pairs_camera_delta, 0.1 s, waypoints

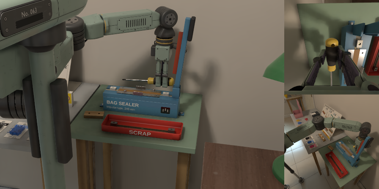R 79 -55 1441, -2 91 42, -21 40 -89, 32. Base. Camera 642, 3 -91 -41

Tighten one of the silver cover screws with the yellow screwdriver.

position x=-105 y=-25 z=-66 rotation rx=-1.8 ry=+11.9 rz=+1.0 grip=-31 | base forward=+0 left=+0 turn_left=+0.0
